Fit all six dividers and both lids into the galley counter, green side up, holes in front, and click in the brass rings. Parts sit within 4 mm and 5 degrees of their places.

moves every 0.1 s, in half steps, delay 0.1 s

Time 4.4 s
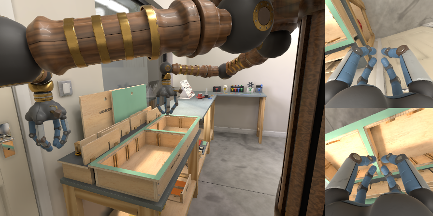C513 R506569542500600500401500488027t500476679i524500679m500523678r476500679e609507564 L390570418500600500512500401027t500524678i524500679m500477678r477500678e442490328

B522439522
B523436523
B524434523
B525433524
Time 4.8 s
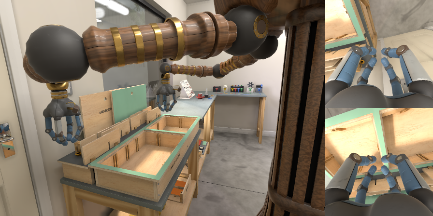C513 R505569560500600500402500482027t500476679i524500679m500523678r476500679e607507584 L397569430500600500518500402027t500524678i524500679m500477678r477500678e452490340

B525433524
B525433524
B525433523
B524434523
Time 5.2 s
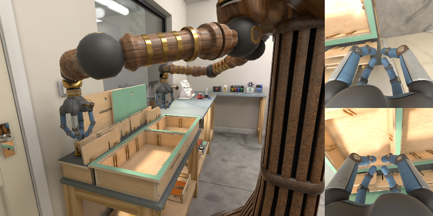C513 R502569586500600500404500474027t500476679i524500679m500523678r476500679e600507622 L405570448500600500526500403027t500524678i524500679m500477678r477500678e469490365

B523436523
B522439522
B522442521
B520446519
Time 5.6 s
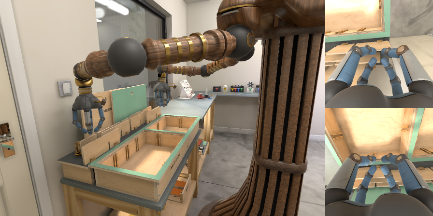C513 R498569607500600500406500467027t500476679i524500679m500523678r476500679e594507649 L411569462500600500533500405027t500524678i524500679m500477678r477500678e480490384

B518450518
B516455516
B515459514
B513465512
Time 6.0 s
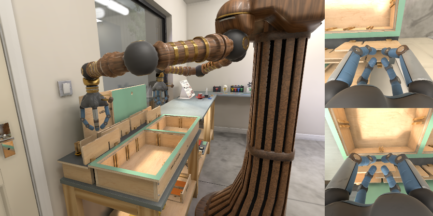C513 R494569622500600500407500462027t500476679i524500679m500523678r476500679e588507669 L414569473500600500537500407027t500524678i524500679m500477678r477500678e487490398

B510471510
B508477508
B506483506
B503490504
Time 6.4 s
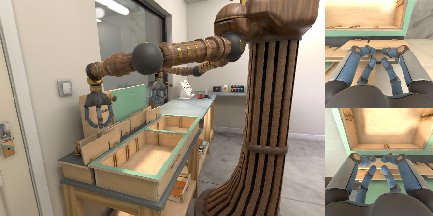C513 R492569630500600500408500460027t500476679i524500679m500523678r476500679e584507679 L415569479500600499540499408027t500524678i524500679m500477678r477500678e490490406

hold
hold
hold
hold
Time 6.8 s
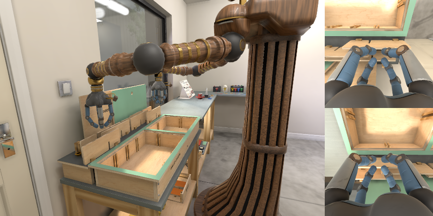C513 R492569630500600500408500460027t500476679i524500679m500523678r476500679e584507680 L416569479500600500540500408027t500524678i524500679m500477678r477500678e491490406

hold
hold
hold
hold
